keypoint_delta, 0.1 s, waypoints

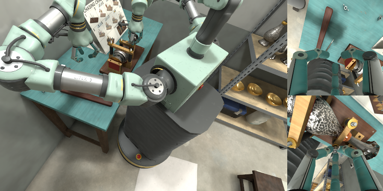R 38 565 773, 0 100 0, 31 1 95, 10, tips 0 -13 147, 12 7 147, -10 6 147. L -190 493 505, 0 100 0, -62 0 79, 32, tips 0 25 132, 21 -12 133, -21 -12 133. Base. Camera 1522, 15 83 54, 98 -18 0

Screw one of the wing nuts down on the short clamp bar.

R498502499494500519509500486t502518491i485485488m511493494 L499500499497500505503500498t500500500i500500499m500500500 B500500500
